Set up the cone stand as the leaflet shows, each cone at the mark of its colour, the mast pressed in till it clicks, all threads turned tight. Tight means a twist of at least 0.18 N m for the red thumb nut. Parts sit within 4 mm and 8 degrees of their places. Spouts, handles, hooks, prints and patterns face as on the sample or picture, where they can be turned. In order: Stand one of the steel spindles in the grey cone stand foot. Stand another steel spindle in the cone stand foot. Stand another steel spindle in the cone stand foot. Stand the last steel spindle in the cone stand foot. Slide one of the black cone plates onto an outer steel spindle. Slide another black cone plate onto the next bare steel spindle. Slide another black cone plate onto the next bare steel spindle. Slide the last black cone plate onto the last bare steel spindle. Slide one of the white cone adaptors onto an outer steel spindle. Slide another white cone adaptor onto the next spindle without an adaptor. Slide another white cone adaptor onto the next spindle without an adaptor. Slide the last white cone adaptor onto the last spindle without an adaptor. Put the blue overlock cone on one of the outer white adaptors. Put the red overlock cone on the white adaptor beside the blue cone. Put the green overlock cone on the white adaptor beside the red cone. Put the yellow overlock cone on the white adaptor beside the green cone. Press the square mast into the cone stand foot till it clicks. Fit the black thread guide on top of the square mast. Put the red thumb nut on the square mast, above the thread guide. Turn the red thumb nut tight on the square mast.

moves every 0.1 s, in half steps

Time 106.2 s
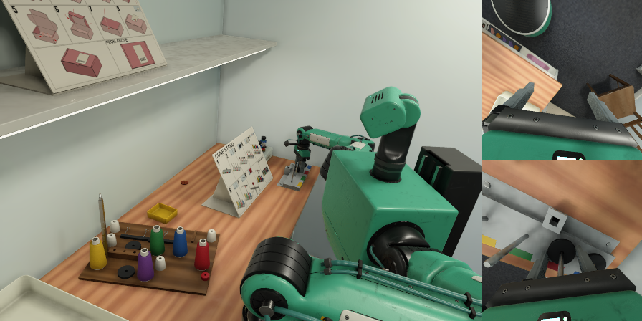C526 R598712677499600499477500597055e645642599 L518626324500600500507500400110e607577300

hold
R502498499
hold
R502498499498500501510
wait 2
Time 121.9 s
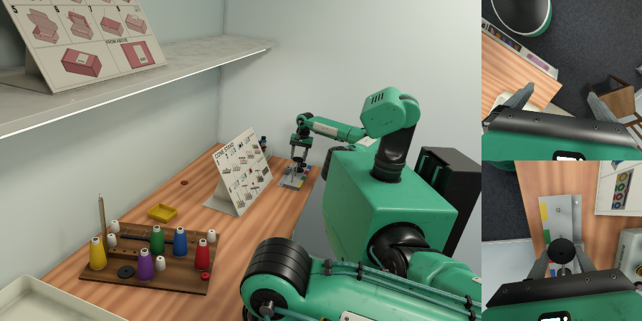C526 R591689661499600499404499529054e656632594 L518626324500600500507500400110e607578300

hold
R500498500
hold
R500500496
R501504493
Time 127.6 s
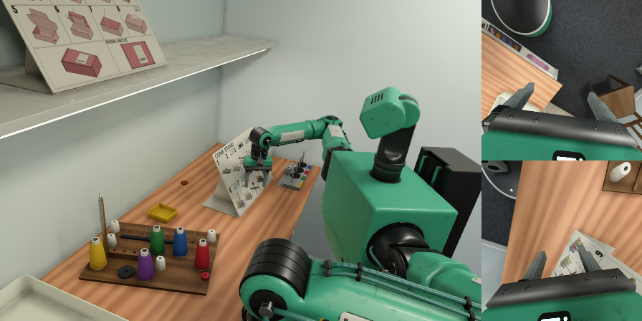C526 R530678565500600499401500483065e606625613 L517626324500600500507500400110e607578300

R416502422501484502503
R415502424500484500500
R415502424500486500500
R418502425498486501500e370492471
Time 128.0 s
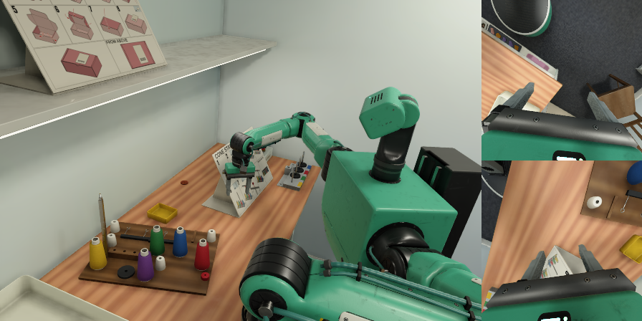C526 R512679548500600500404500472068e576624612 L517626324500600500507500400110e607579300

R417500423498486501500e375490462
R415500424501486502500e378490454
R416502426501486502500e384494448
R416500426501484502500e393496444
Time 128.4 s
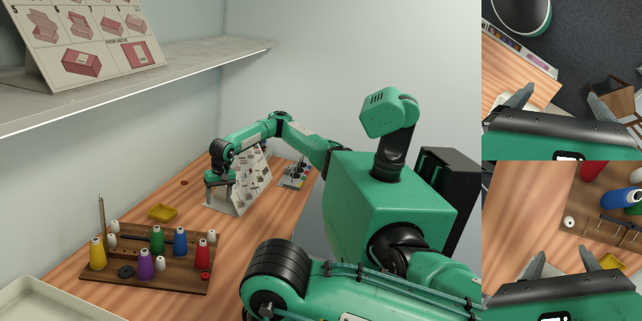C526 R491679530500600500408500461068e550622603 L517626324500600500507500400110e607578300

R416500426498484501500e399496437
R416502426498486501500e402496429
R415500424501486502500
R415500424501486502500
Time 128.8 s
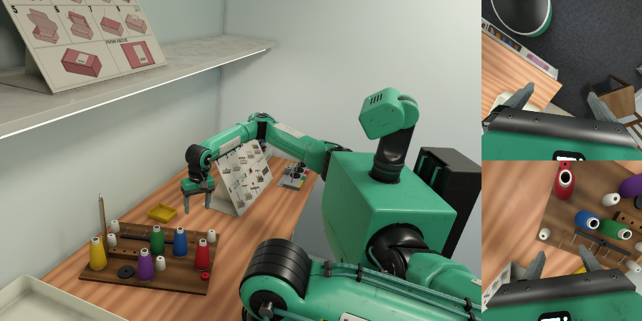C526 R475680516501600500412500453068e529621588 L517626324500600500507500400110e607579300

R416502426499486503500
R416502426499486503500
R416502426501484502500
R416504426501484502500
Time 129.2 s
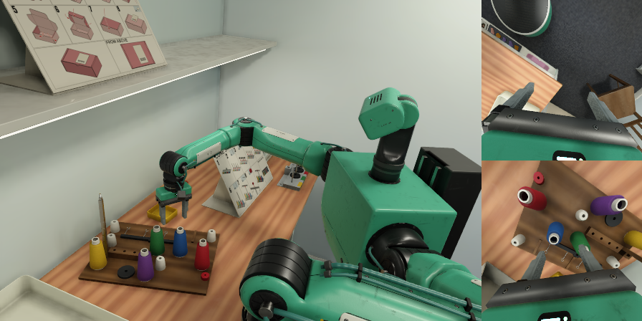C526 R455680498500600500418500442068e513622570 L517626324500600500507500400110e607579300

R415510429501486502500
R415516429499486503500
R418524432499486503500
R428532439501488502500
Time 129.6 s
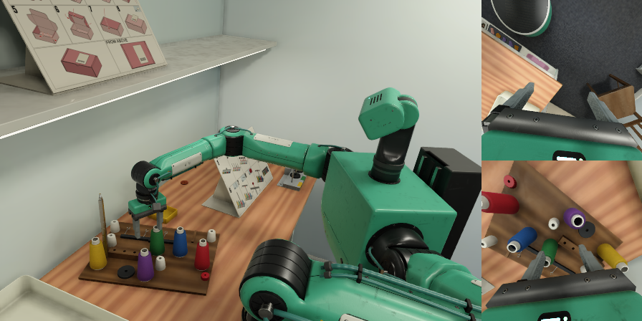C526 R437684482500600500425500434068e502624549 L517626324500600500507500400110e607579300

R439540449501492502500
R449548460
R459556469
R472566479
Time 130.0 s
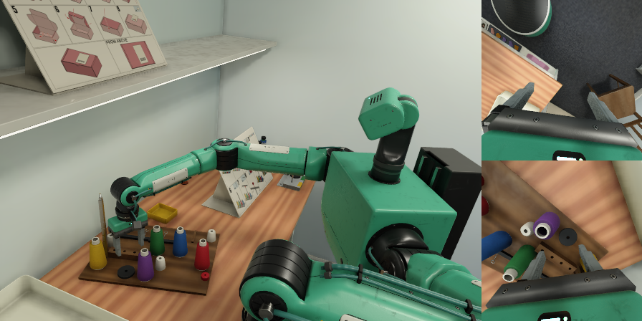C526 R425694472500600500427500431068e497630531 L517626324500600500507500400110e608579300

R483570490
R492560497
R498540501
R502518504
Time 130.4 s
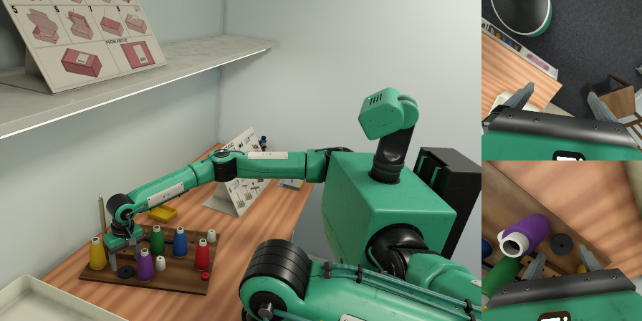C526 R422706470500600500427500432068e497636525 L517626324500600500507500400110e608579300

R503506503
hold
hold
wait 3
R503498503
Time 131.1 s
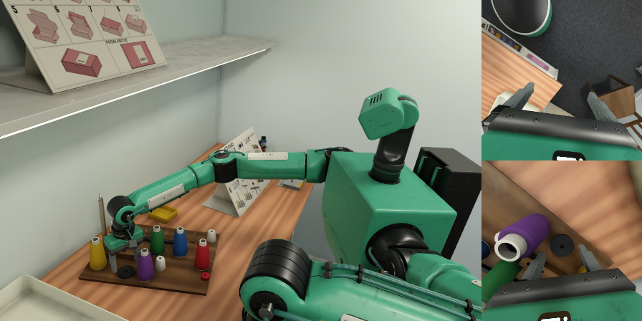C526 R422707470500600500427500432068e497637525 L517626324500600500507500400110e608579300

hold
hold
hold
R503506501499498498500
R503516501
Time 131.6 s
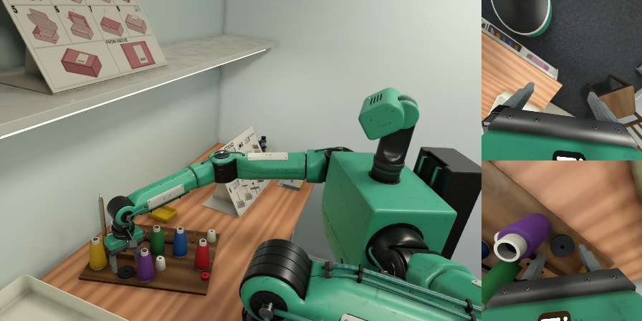C526 R423708470500600500428500431068e497637525 L517626324500600500507500400110e608579300

R503524501
R501526502
R503522501
R503516501
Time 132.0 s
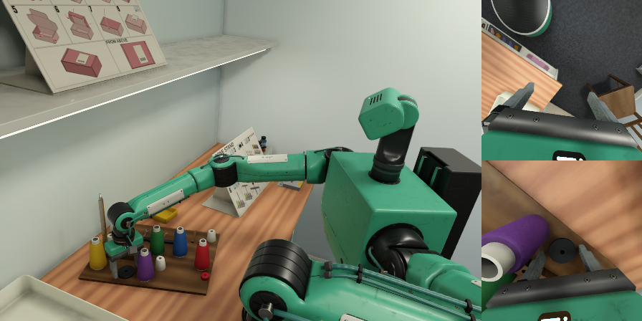C526 R423714470500600500428500431068e497640523 L517626324500600500507500400110e608579300

hold
hold
hold
R503498501500500500460
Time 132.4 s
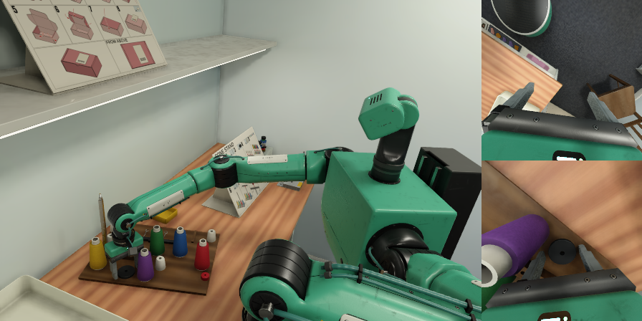C526 R423714470500600500428500431065e497641523 L517626324500600500507500400110e608579300

R503498501500500500460
R503498501500500500460
R503498503500500500490
R503498503500500500490
R502498504500500500490
hold
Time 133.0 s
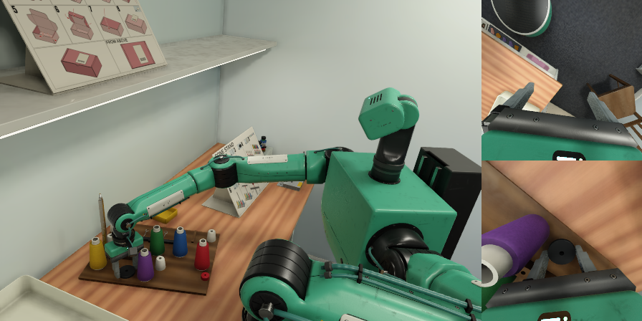C526 R423714470501600500428501431054e497641523 L517626324500600500507500400110e608579300

hold
hold
R503498501
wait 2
R503482501
R503462501
R503430503
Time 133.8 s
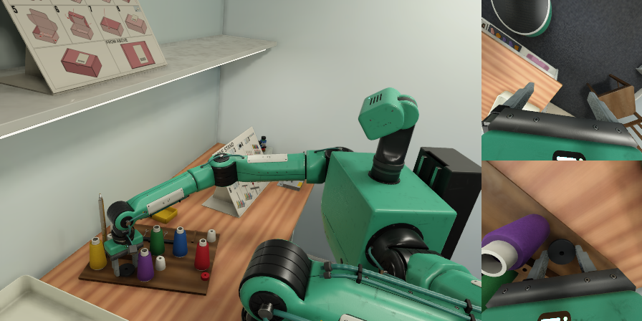C526 R423712470501600500428501431054e497639524 L517626324500600500507500400110e608579300

R508408503
R512390504
R520388507
R537392511500502500500e504440542
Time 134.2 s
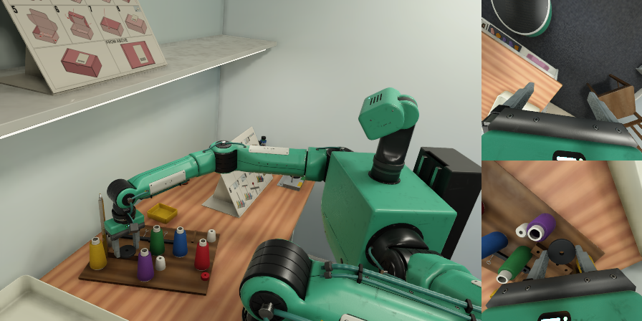C526 R424693470500600500428500431054e497628530 L517626324500600500507500400110e608579300

R554402517
R580432526
R599464536499502498500
R604486549499504498500
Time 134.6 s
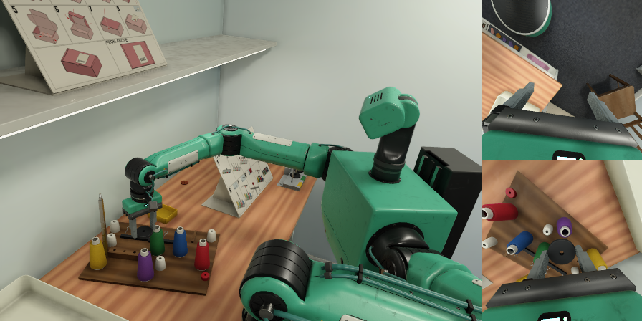C526 R440675475500600500427500432054e501619546 L518626324500600500507500400110e607579300

R600494561
R596498571499502498500
R592498577499502498500
R588498583499504498500
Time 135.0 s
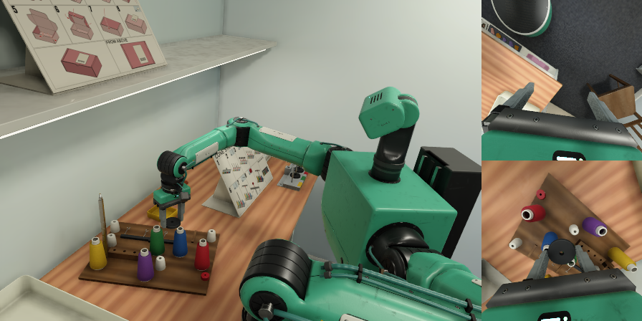C526 R460674489499600500426500433054e511619568 L517626324500600500507500400110e607579300

R584498585e567496591
R582500590499502498500
R580500591499502498500
R576498592
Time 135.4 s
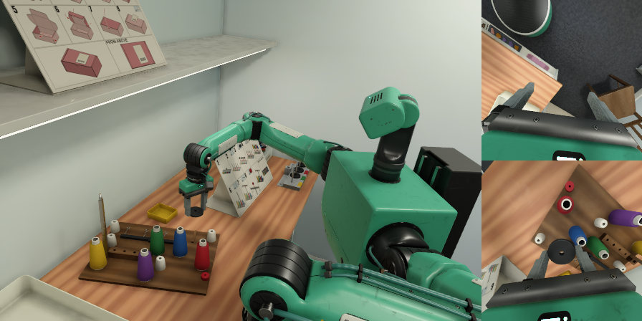C526 R475674505500600500424500434054e527619586 L518626324500600500507500400110e607579300

R574498593500502500500
R574498593500504500500
R574498593
R574496593
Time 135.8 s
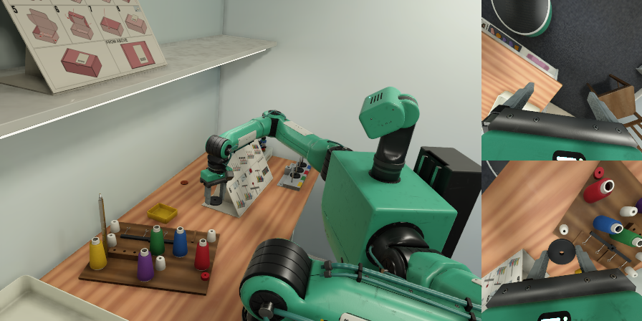C526 R492673527499600499423499436054e548621602 L517626324500600500507500400110e607579300

R574496593499502498500
R574498593500504500500
R572498592502504499500
R572496592
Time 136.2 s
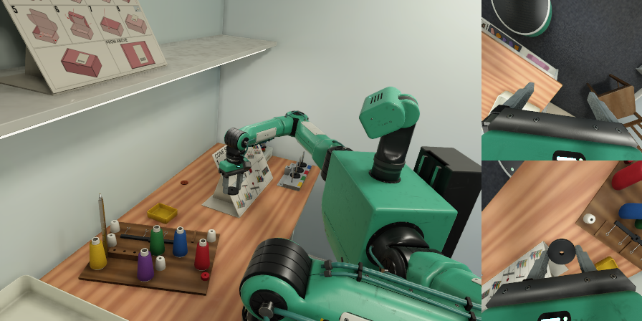C526 R506673544499600499422499437054e575623612 L517626324500600500507500400110e607579300

R574496591500502500500
R574496591500504500500
R574496591e627518498 Le498498501
R572496592502502499500
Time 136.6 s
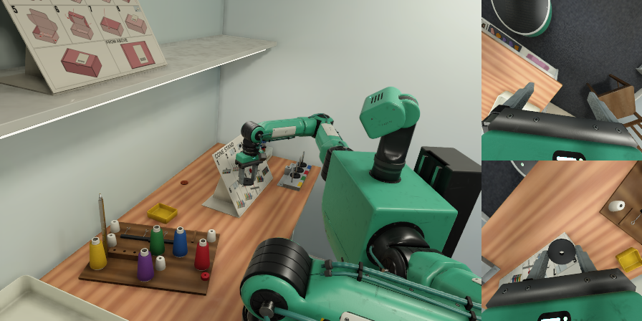C526 R523672566499600499421499439054e603625614 L518626324500600500507500400110e607578300

R572498592500502500500
R574498593500504500500
R574496591e608516469
R572494592502502499500e594516466
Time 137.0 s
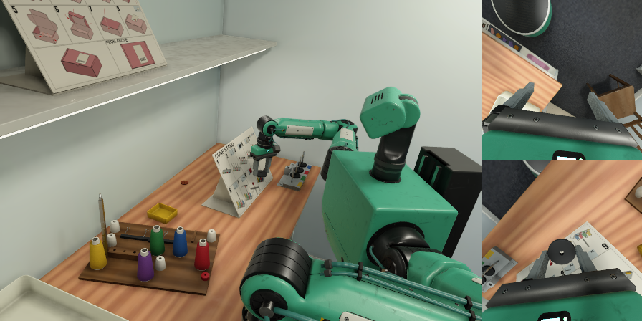C526 R538672585499600498420498441054e628628608 L518626324500600500507500400110e607579300

R572496592502502499500e585514464
R572496592502504499500e582508463
R574498591e573508462
R574496591e563504464
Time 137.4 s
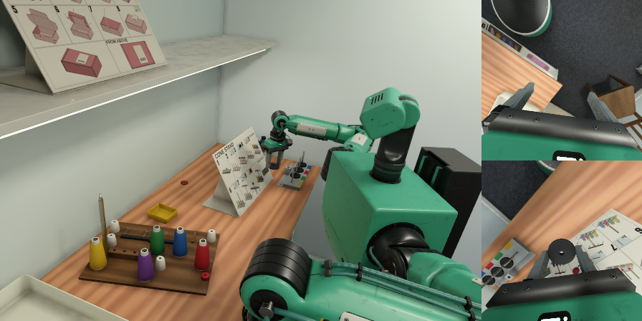C526 R553672604499600498418498442054e646631600 L518626324500600500507500400110e607578300

R574498593502502499500e551504466
R574500593502504499500e542506470
R571504590500504500500
R570510588
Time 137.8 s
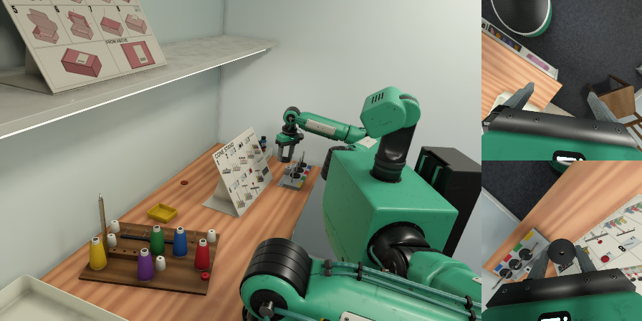C526 R567672621499600498418498443054e656632594 L518626324500600500507500400110e607578300

R566516583502502499500e523502482
R560522573e514504488
R548532560e510506492
R537546543e508508493
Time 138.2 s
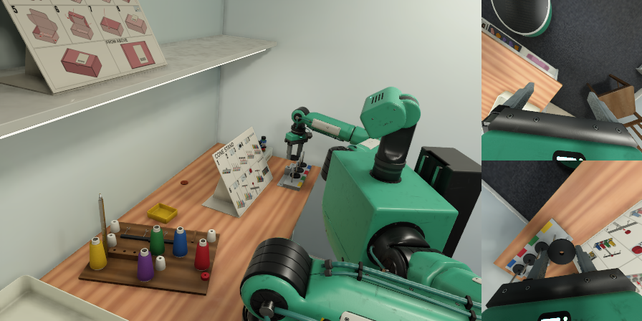C526 R580676638499600498417498444054e660632591 L518626324500600500507500400110e607578300

R525556531e504516494
R513550516e499514498
R504536505e501512497
R499518498
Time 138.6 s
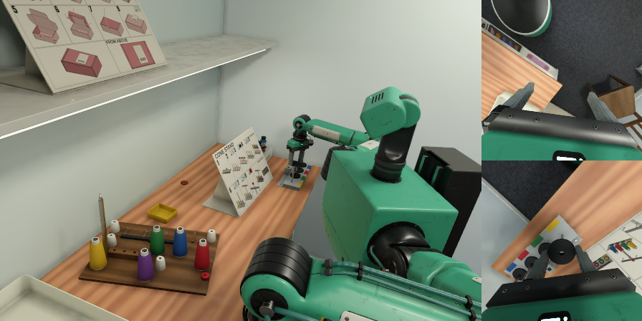C526 R584688644499600498417498444054e660635590 L518626324500600500507500400110e607578300

hold
R502500499
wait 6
R499500498
hold
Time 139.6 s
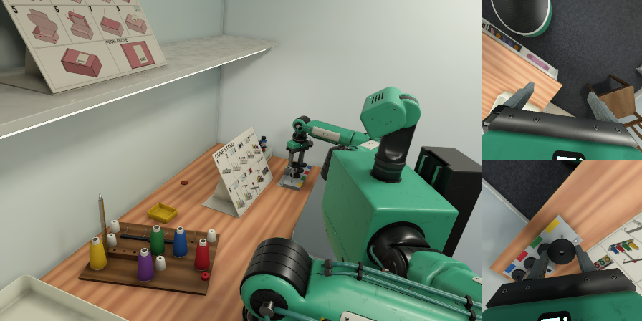C526 R584689643499600499417498445054e660636590 L518626324500600500507500400110e607578300

hold
R501498497
hold
hold
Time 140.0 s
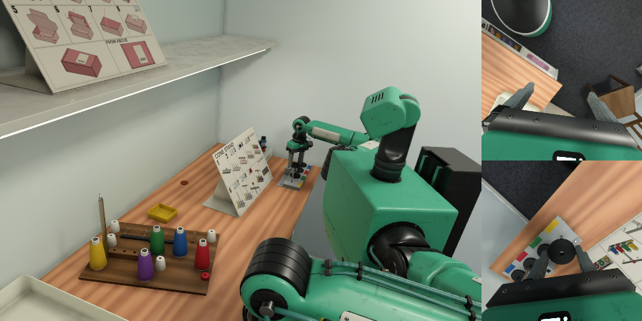C526 R584689643499600499417498445054e660635590 L518626324500600500507500400110e607578300

R501502497
R500506496499500498500
R498508494
R498510496
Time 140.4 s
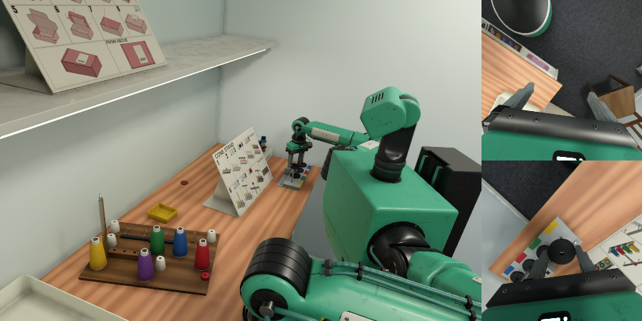C526 R584690642500600498417499445054e660635590 L518626324500600500507500400110e607578300

R499512498
R502510499
R502506499
hold
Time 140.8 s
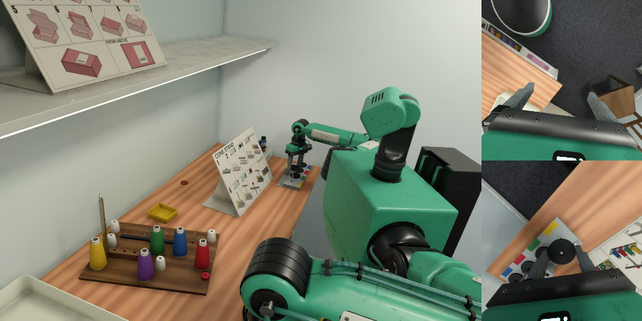C526 R584692642500600498417499445054e660636590 L518626324500600500507500400110e607578300

hold
hold
R502514499
R503530501e499514498
R503550501e497520499
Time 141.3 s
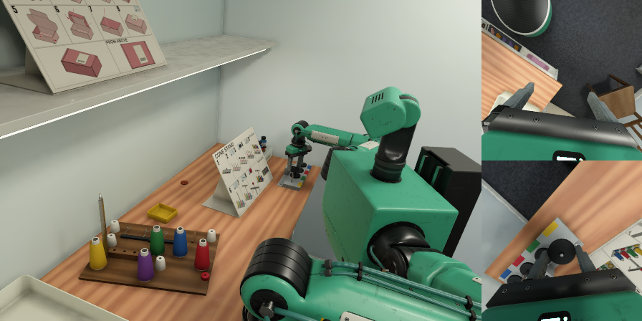C526 R584695642500600498417499445054e660637590 L518626324500600500507500400110e607578300

R501564502e496522500
R503568501e496520500
R503558501e496518500
R502540499e497514499
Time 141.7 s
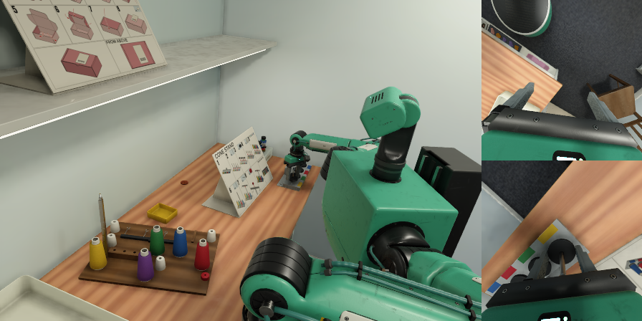C526 R584709643500600498417499445054e659641590 L518626324500600500507500400110e607578300

R502524499
R502510499
hold
hold
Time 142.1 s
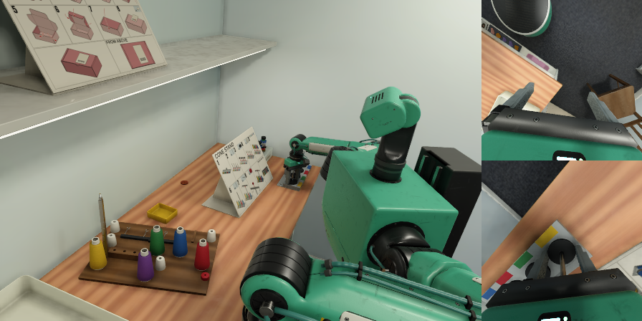C526 R584712643500600498417499445054e658642590 L518626324500600500507500400110e607578300

R500498500500500500510
hold
hold
hold
R502490499
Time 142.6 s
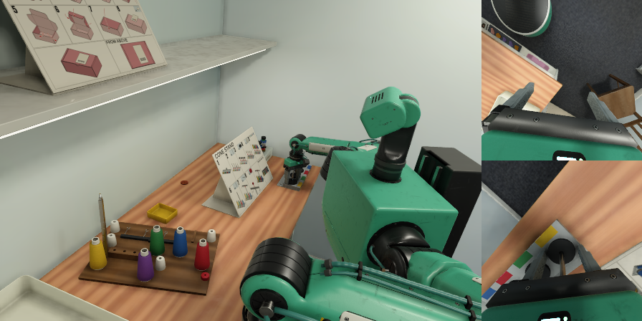C526 R584712643500600498417499445064e658642590 L518626324500600500507500400110e607578300

R502476499
R502452499e503486501
R502424499e504480500
R499404498e506476500
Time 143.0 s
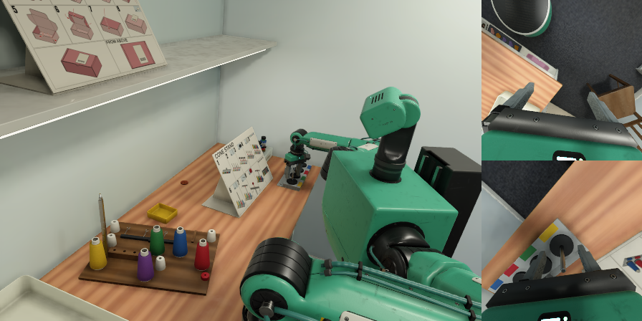C526 R584705643500600498417499445064e659639590 L518626324500600500507500400110e607578300

R498392496e503468503
R485400480e502472504
R466418453e496478506
R448444430e487488512
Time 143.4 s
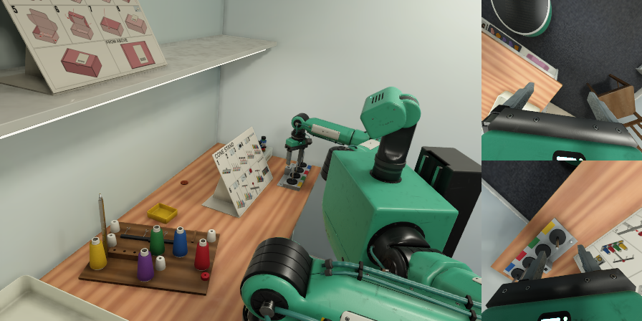C526 R581682638500600499417499445064e660634590 L518626324500600500507500400110e607578300

R437466418e481492516
R434482410500500500497e477502518
R433490409e472498522
R434498410e461502527
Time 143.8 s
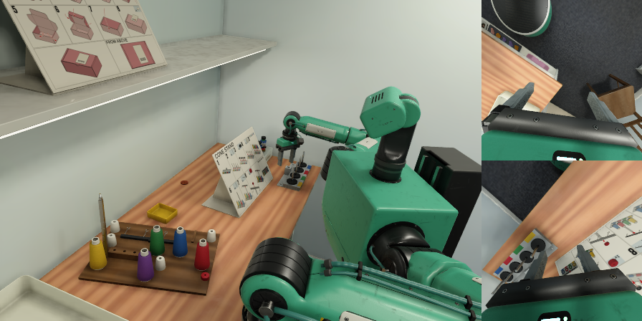C526 R567677620500600499417500445061e655633594 L518626324500600500507500400110e607578300

R431502409e456500531
R432504411498500501497e451498533
R434506410498500501500e445498535
R434504410e431494537
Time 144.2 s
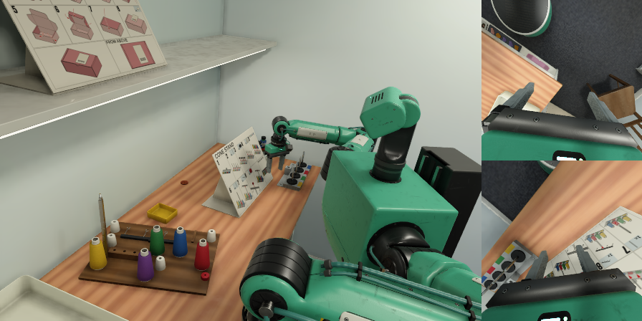C526 R552678601500600499417500445058e644632601 L517626324500600500507500400110e607578300

R435506410e424494537
R434506410498500501497
R433504409
R433504409
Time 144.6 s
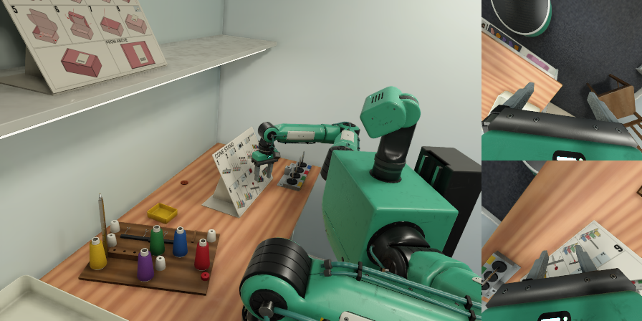C526 R537680582501600499417500445055e626630609 L517626324500600500507500400110e607578300

R435504410
R434504410501500502497
R434506410
R434506410
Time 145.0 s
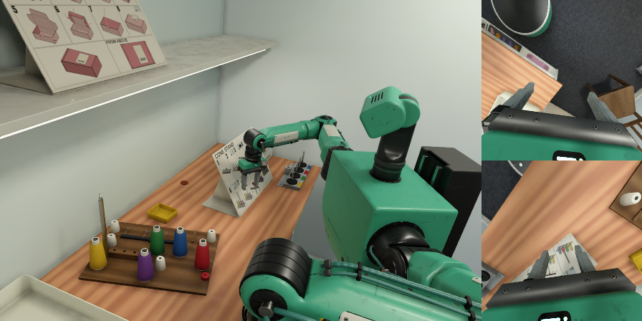C526 R523681563500600500417500445052e601625614 L517626324500600500507500400110e607578300

R434506410
R436506412498500501497
R435508410
R434512412e372486467 Le498500501
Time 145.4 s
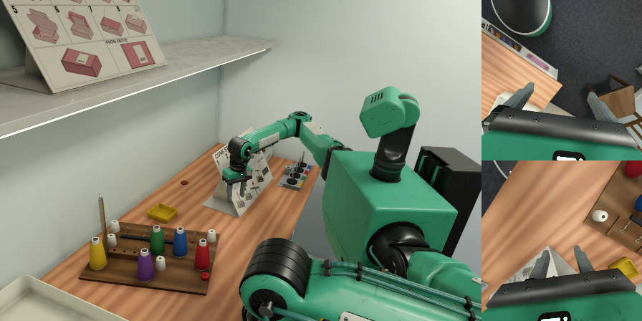C526 R508683544501600500417500445049e572623611 L517626324500600500507500400110e607578300

R436518416e381486462
R441524423e392490457
R451530432
R460536445
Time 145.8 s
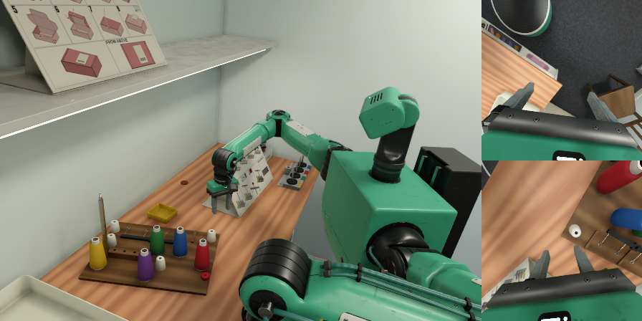C526 R495688527501600500416501445049e549621602 L517626324500600500507500400110e607579300

R469548456
R480550471
R493542488
R499526498
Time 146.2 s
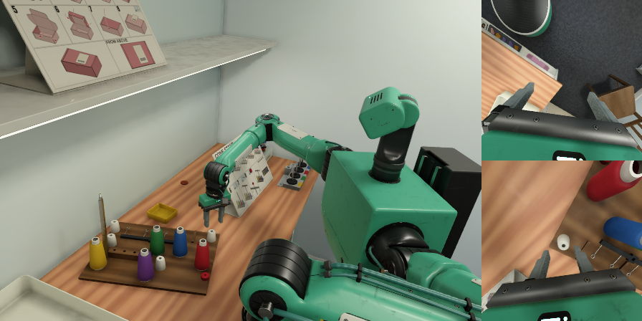C526 R490698521500600500416501445049e540624597 L517626324500600500507500400110e607579300

R501510502
hold
R502500499
hold
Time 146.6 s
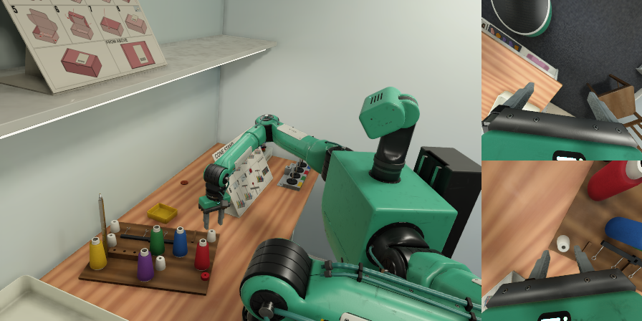C526 R490699521500600500416500445049e540625597 L518626324500600500507500400110e607579300

hold
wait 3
R503498503
hold
hold
